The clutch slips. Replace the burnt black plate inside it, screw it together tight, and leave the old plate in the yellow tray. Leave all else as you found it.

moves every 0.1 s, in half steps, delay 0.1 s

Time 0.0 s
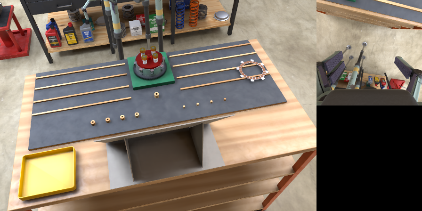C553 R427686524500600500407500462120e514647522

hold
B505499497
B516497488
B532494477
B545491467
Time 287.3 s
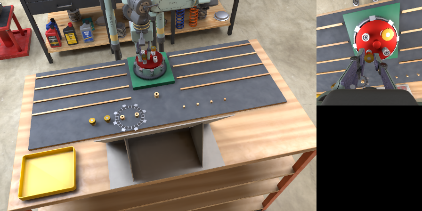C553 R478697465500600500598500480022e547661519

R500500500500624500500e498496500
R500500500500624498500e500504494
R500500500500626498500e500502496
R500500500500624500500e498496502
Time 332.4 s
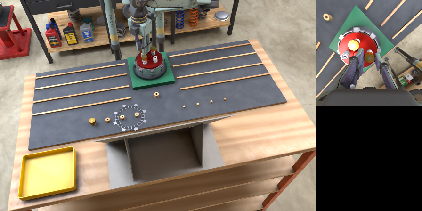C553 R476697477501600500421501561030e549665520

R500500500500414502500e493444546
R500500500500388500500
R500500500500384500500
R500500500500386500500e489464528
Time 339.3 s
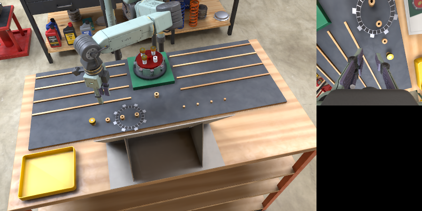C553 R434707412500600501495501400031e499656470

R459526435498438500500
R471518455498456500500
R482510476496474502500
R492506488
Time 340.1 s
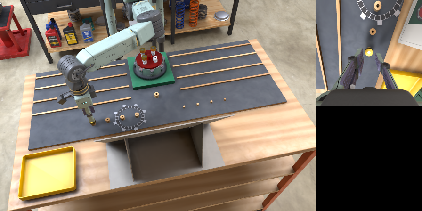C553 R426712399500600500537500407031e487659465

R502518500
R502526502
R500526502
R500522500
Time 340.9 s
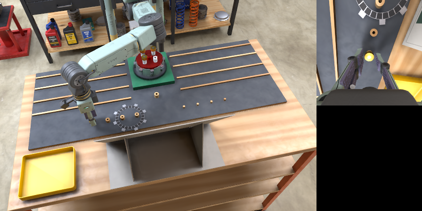C553 R427720399500600500537500407031e489662465

hold
hold
R500498500500500500481
hold
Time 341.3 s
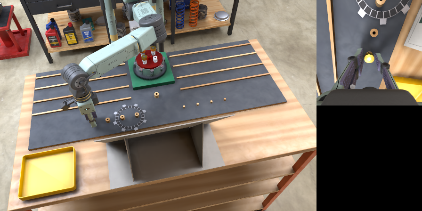C553 R427721399500600500537500407031e489663465

hold
hold
hold
hold
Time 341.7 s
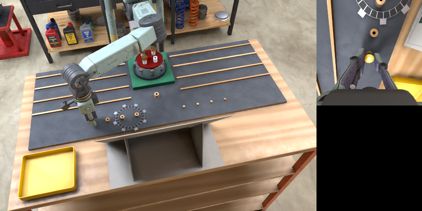C553 R427721399500600500537500407023e489663465

hold
hold
R500482500
R500462502
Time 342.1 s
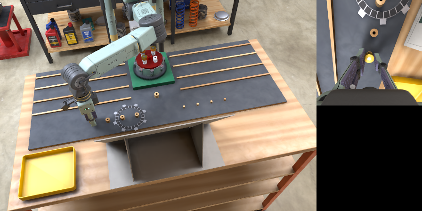C553 R427721399500600500537500407023e489663465

R506446508
R516446518500494500500
R529456531500466500500e536482519
R541466543502432500500e554486525
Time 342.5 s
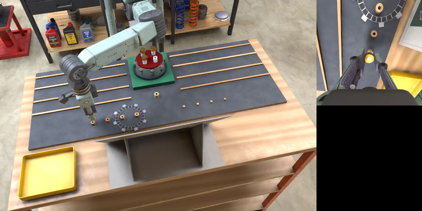C553 R429710402500600499540499408023e492657468

R559470561502408500500e577490536
R572464575502396500500e593492546
R578460584502392500500e595490556
R580460586502390500500e589488562
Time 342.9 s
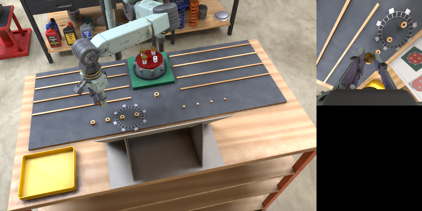C553 R441703415500600499588500453023e510655477

R578462584502394500500e581484570
R578462584502392500500e577488574
R574462582502394500500e568488575
R570464575504398500500e558482577
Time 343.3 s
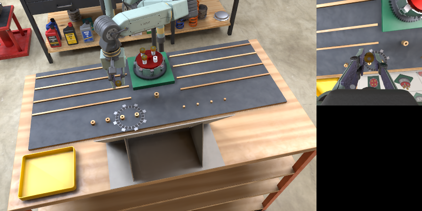C553 R457695433500600499596500528023e527652493

R561470563504398500500e547488567
R553476555502398500500e537482567
R557478561502408500500e541492573
R571472573502418500500e546500585
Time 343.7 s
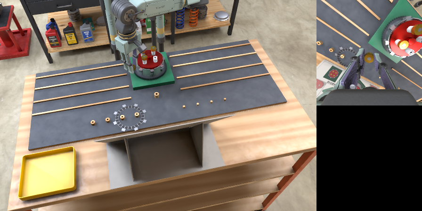C553 R470689446500600499553500585023e536649508

R576474580502420500500e544496601
R574478580502416500500
R559486565502424500500
R541498543502440500500e515496566
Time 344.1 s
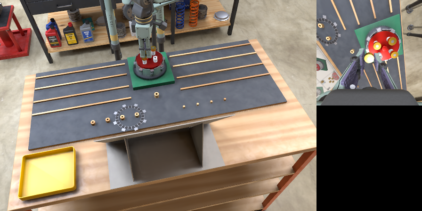C553 R485684462500600499498501600023e543646530

R526520525502462500500e517516534
R514536512
R506540506
R502534502
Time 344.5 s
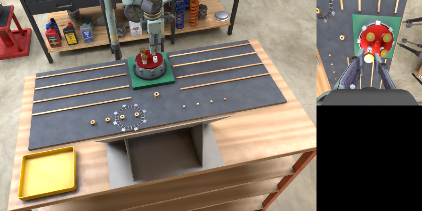C553 R490689467500600500475500597023e546650535

R500528500
R500522500
R500520500
R500518500
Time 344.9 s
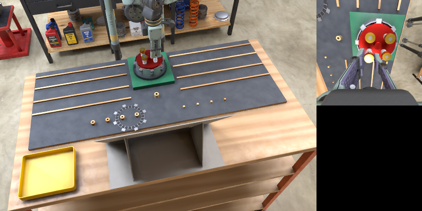C553 R490694467500600500475500597023e547651535

R500512500
hold
hold
R500502500500550500500
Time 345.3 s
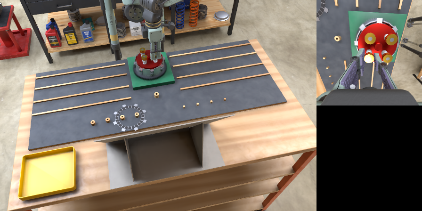C553 R490696467500600500475500597023e547652535

R500502500500598500500e521562464
R502502500500622500500e517552470
R502502500500624502500e508530484
R502502498500626500500e504512496
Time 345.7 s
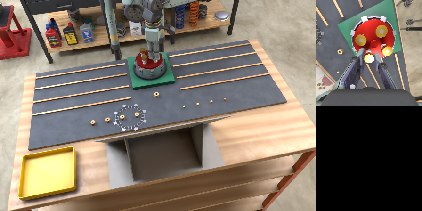C553 R490696467500600500541500591023e550661530

R502502498500624500500e500502500
R500502498500626500500e500496504
R500502498500626500500e500498502
R500502498500626500500e500498502
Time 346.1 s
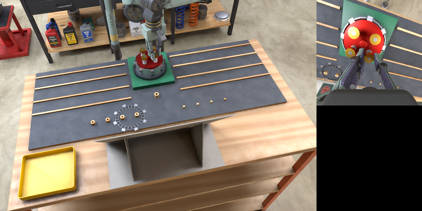C553 R490696468500600500597500525023e550661530

R500502498500624500500e502506498
R500502498500624500500e502506496
R498502498500626500500e500498502
R498502498500626500500e500500500
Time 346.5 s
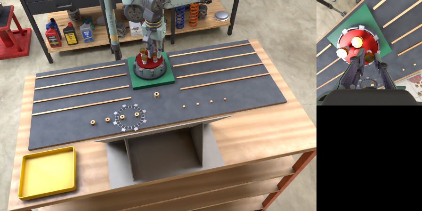C553 R490696468500600500581500441023e550661530

R498502500500626500500e500502498
R498502500500626500500e500500500
R498502500500626500500e500496504
R498502500500626500500e500498502
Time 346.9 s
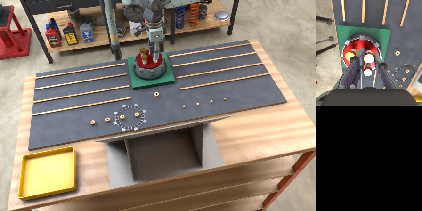C553 R490696467500600500505500400023e550661530

R498502502500626500500e498496502
R498502502500628500500e502508496
R498502502502628500500e502506496
R498502502502626500500e500498500
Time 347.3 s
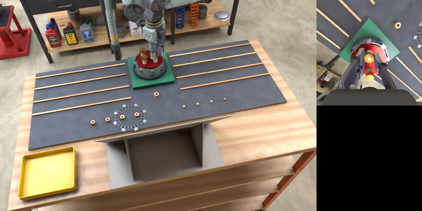C553 R490696467500600499425500434023e550661530

R498502502500626500500e500498502
R500502502500624500500e502514492
R500502502502618500510e502510494
R500502502502580500507e500502498
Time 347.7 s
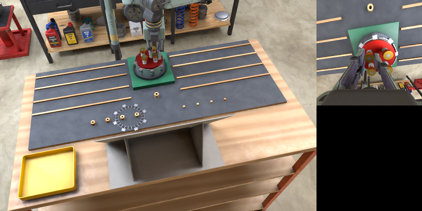C553 R490696467500600500401500517023e550663529

R500502502500532500500
R500500502500466500500
R500500500500410500500e485446534
R500498500500382500500
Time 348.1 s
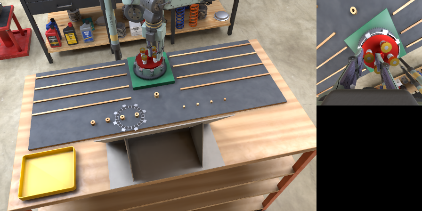C553 R490697467500600500405500531030e550661530

R500498500500376500500e483454528
R500500500500374500500e494484510
R500500498500376500500e502502500
R500500500500378500500e502504498
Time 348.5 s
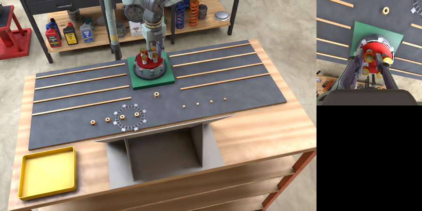C553 R490697467500600500422500437030e547652536

R500500500500378500500e502502500
R500500500500376500500e498496504
R500500500500374500500e498498502
R500500500500374500500e500502500
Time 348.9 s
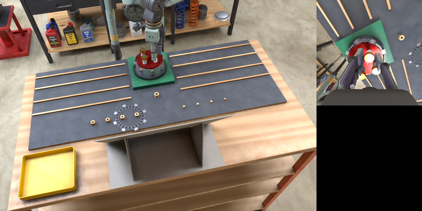C553 R490697467500600500499500400030e547651536

R500500500500376500500e502504496
R500500500500378500500e502504498
R500500500500378500500e498494504
R500500500500376500500e498494504
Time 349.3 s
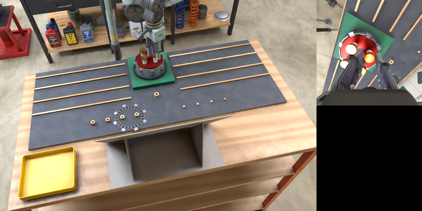C553 R490697467500600500577500437030e547651536

R500500500500374500500e500500500
R500500500500376500500e502506496
R500500500500376500500e502506496
R500500500500376500500e502504496
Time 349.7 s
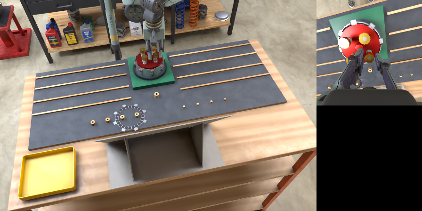C553 R490697467500600500598500521030e547652536

R500500500500376500500e498494502
R500500500500374500500e496492504
R500500500500376500500e500500500
R500500500500376500500e502508496
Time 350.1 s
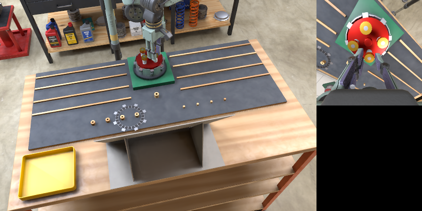C553 R490697467500600500545500589030e547651536

R500500500500384500482e496490506
R500500500500420500500
R500498502500468500500
R500500500500536500500
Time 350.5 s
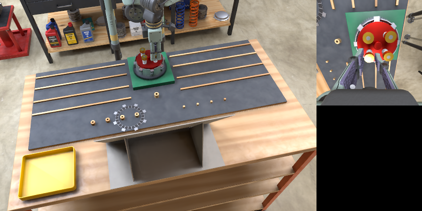C553 R490696467500600500479500598024e546649537

R500500500500592500500e523558466
R500500500500620500500
R500500500500626500500e517554466
R500500500500624500500e506522486
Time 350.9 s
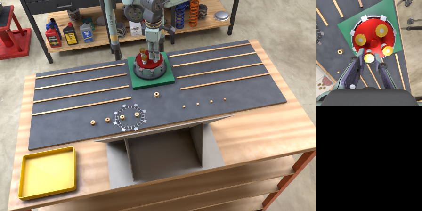C553 R490697467500600500542500591023e550660531

R500500500500622500500e502512492
R500500500500624500500e500504498
R500500500500624500500e498494504
R500500500500624500500e496488506
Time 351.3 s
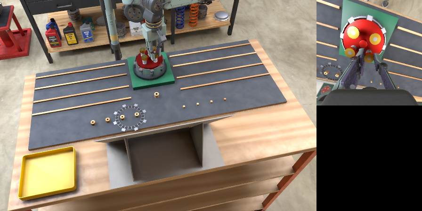C553 R490697467500600500597500525023e550661530

R500500500500624500500e500502498
R500500500500622500500e500504496
R500500500500626500500e500500500
R500500500500626500500e498496500
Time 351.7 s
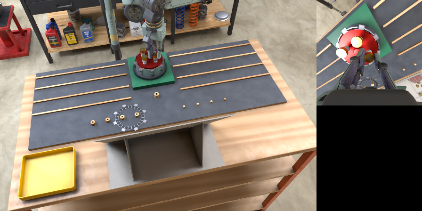C553 R490697467500600500581500441023e550661530

R500500500500626500500e498496500
R500500500500624500500e498494502
R500500502500624500500e500502498
R500500502500622500500e500504496
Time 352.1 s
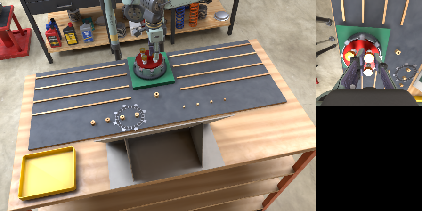C553 R490697467500600500514500401023e550661530

R500500502500624500500e500504496
R500500502500624500500e500500502
R500500502498626500500e500498504
R500500502498624500500e500502500
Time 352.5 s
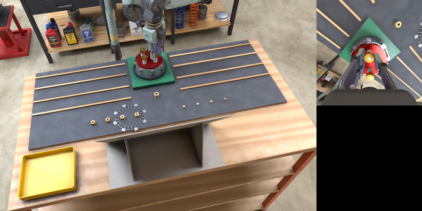C553 R490697467500600500425500434023e550661530

R500500502500624500500e500500500
R500500500500626500500e502514492
R500500500500618500510e502512492
R500500500500580500507e502508496
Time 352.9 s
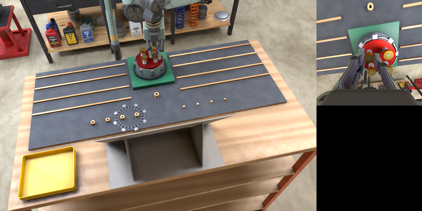C553 R490697467500600500402500518023e550663529

R500500500500538500500
R500500500500512500500
R500500500
hold
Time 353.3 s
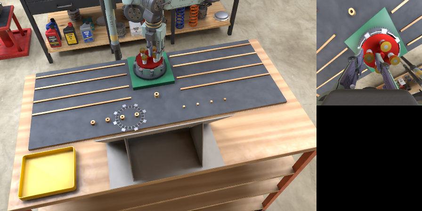C553 R490697467500600500410500543030e550663529

hold
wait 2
R500500500500450500500
R500500500500402500500e485442536
R500500500500378500500
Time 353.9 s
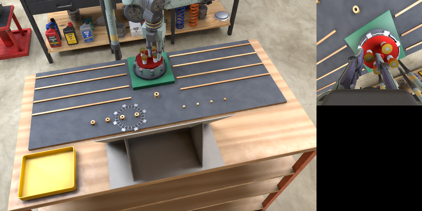C553 R490697467500600500401500511030e549658532

R500500500500376500500e485454528
R500500500500378502500e492480514
R500500500500376502500e498492508
R500500500500376500500e500498502
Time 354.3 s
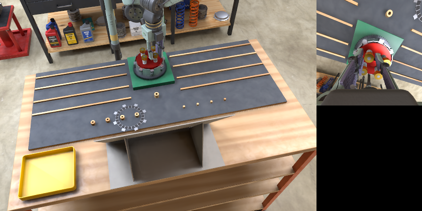C553 R490697467500600500429500430030e547651536

R500500500500374500500e500502498
R500500500500376500500e502506498
R500498500500376500500e504508496
R500500500500376500500e500500500
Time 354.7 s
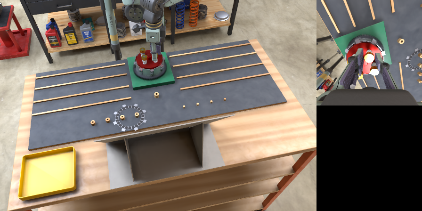C553 R490697467500600500500500400030e547652536

R500500500500378500500e498496504
R500500500500374500500e498498502
R500500500500374500500e502502498
R500500500500378500500e502504498
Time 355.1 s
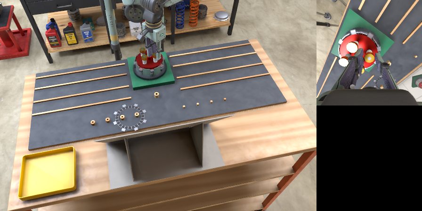C553 R490697467500600500577500437030e547651536

R500500500500374500500e500500500
R500500500500376500500e500498502
R500500500500374500500e500498500
R500500500500376500500e500500500
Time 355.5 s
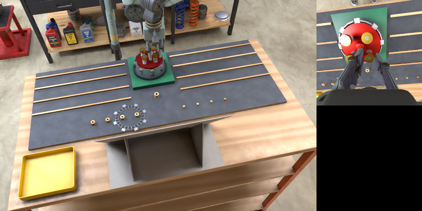C553 R490697467500600500598500520030e547651536

R500500500500376500500e500502500
R500500500500378500500e500500500
R500500500500378500500e500500500
R500500500500374500500e500500500
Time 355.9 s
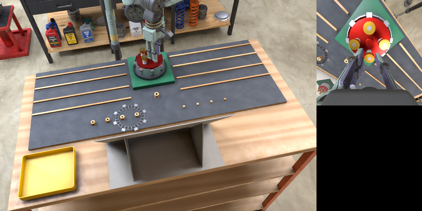C553 R490697467500600500535500594030e547651536

R500500500500382500482e498496502
R500500500500422500500
hold
R500500500500536500500
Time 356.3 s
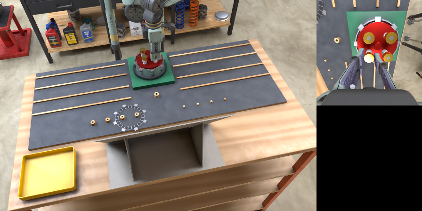C553 R490697467500600500478500598023e546650537

R500500500500592500500e523558466
R500500500500618500500
R500500500500624500500e513546470
R500500500500626500500e502512492
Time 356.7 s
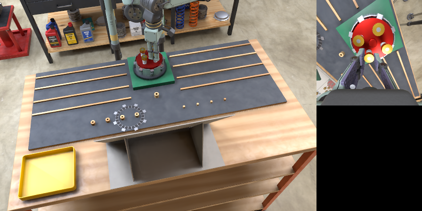C553 R490697467500600500541500591023e549659531

R500500500500624500500e500504498
R500500500500624500500e500502498
R500500500500624500500e500500500
R500500500500622500500e500498502
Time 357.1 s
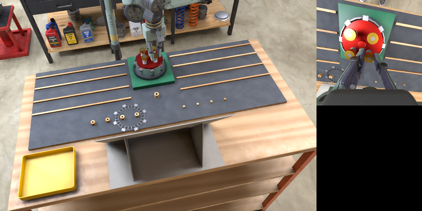C553 R490697467500600500597500524023e550661530

R500500500500622500500e498496500
R500500500500622500500e500504496
R500500500500624500500e500504496
R500500500500626500500e498498500
